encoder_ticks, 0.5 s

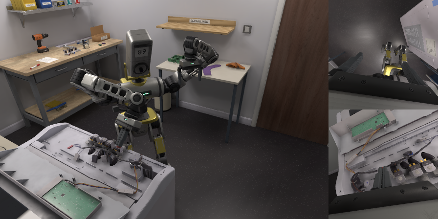R joints 139 21 -128 96 -85 92 -60, 504 -218 109, 37 -56 -74, -88 -48 -7, 0. L joints 162 54 -110 107 -37 115 -121, 259 240 226, 0 0 -100, 0 -100 0, 110. Torso joints 345. Base. Camera 1273 -297 726, -80 30 -52, 36 93 -2
3628,2291,593,3135,1085,3091,1367,0,3891,2658,801,3268,1625,3356,666,110,345,0,0,2048

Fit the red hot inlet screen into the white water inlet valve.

3703,2166,582,3348,1042,3171,1576,0,3891,2659,801,3270,1624,3355,666,110,346,0,0,2048
